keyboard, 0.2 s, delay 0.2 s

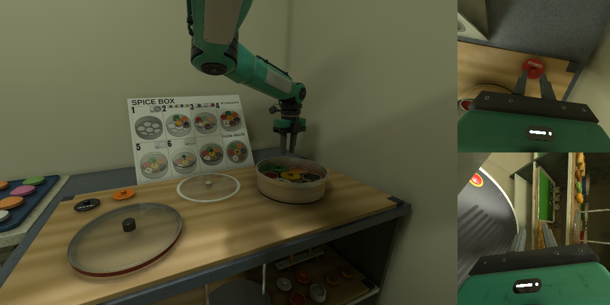R 176 608 68, -69 55 47, -36 -83 43, 34. L 218 242 764, 0 100 1, 93 0 37, 28. Base. Camera 1127, 0 31 95, 100 2 0

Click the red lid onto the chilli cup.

L> d1 f14
